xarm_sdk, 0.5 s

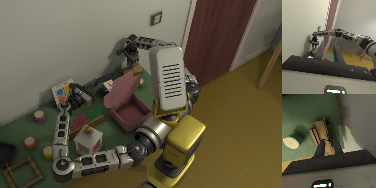R 562 -412 61, -1 0 -100, 95 -32 0, 26. L 415 54 390, 0 -100 0, -100 0 0, 30. Base. Camera -332 820 1592, 35 -54 -76, -79 -61 7
right.set_servo_cartesian([561.8, -411.6, 60.9, -179.8, 0.2, 71.3])
right.set_gripper_position(202)
left.set_servo_cartesian([414.8, 53.9, 389.9, 35.9, -89.8, 54.3])
left.set_gripper_position(232)
base.move(0.0, 0.0, 0.0)

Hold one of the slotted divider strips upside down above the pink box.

right.set_servo_cartesian([561.5, -412.2, 50.0, -179.9, 0.1, 71.3])
right.set_gripper_position(171)
left.set_servo_cartesian([414.9, 54.1, 389.9, 36.1, -89.8, 54.0])
